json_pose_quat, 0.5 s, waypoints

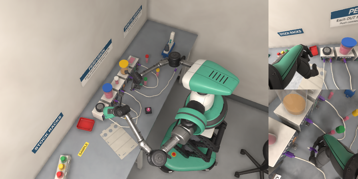R 576 2 43, 20 45 -87, -1 -89 -46, 2, tips 18 34 106, 19 58 108, 6 45 63, -10 43 56, -22 42 51. L 553 342 260, 15 -33 -93, -91 -42 0, 16, tips 17 -25 107, 17 -69 108, 6 -44 74, -10 -40 66, -21 -39 60. Base. Camera 53 883 1594, 28 -48 -83, -89 -46 -3
{"right": {"position": [0.576, 0.002, 0.043], "rotation": [0.237, -0.966, 0.028, -0.098], "gripper": 0.002, "thumb": [0.018, 0.034, 0.106], "index": [0.019, 0.058, 0.108], "middle": [0.006, 0.045, 0.063], "ring": [-0.010, 0.043, 0.056], "little": [-0.022, 0.042, 0.051]}, "left": {"position": [0.553, 0.342, 0.260], "rotation": [0.101, 0.828, -0.528, 0.157], "gripper": 0.016, "thumb": [0.017, -0.025, 0.107], "index": [0.017, -0.069, 0.108], "middle": [0.006, -0.044, 0.074], "ring": [-0.010, -0.040, 0.066], "little": [-0.021, -0.039, 0.060]}, "base": [0.000, 0.000, 0.000]}

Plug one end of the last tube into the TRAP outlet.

{"right": {"position": [0.577, 0.001, 0.033], "rotation": [0.237, -0.966, 0.028, -0.100], "gripper": 0.000, "thumb": [0.018, 0.042, 0.102], "index": [0.020, 0.050, 0.104], "middle": [0.006, 0.044, 0.063], "little": [-0.021, 0.042, 0.051]}, "left": {"position": [0.553, 0.342, 0.261], "little": [-0.021, -0.039, 0.059]}}
